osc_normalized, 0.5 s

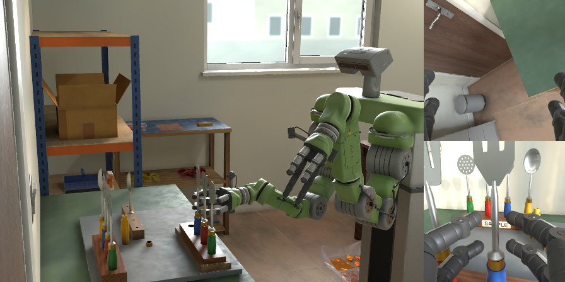R 657 13 160, 98 22 0, 22 -98 0, 26, tips 19 -21 146, 18 21 147, -18 21 147, -18 -21 146. L 542 469 352, 66 33 -68, -29 -72 -63, 126, tips 18 74 147, 18 -74 147, -18 -74 147, -18 74 147. Base. Camera 1104 1589 745, -29 -93 -22, -96 29 1

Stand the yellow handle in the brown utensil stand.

[0.004, -0.008, -0.004, 0.000, 0.000, 0.000, 0.55, -0.006, 0.002, 0.000, 0.000, 0.000, 0.000, 0.000, 0.000, 0.000, 0.000, 0.000, 0.000, 0.000, 0.000, 0.000, 0.000, 0.000, 0.000, -1.00, 0.000, 0.000, 0.000, 0.000, 0.000, 0.000, 0.000, 0.000, 0.000, 0.000, 0.000, 0.000, 0.000, 0.000, 0.000]
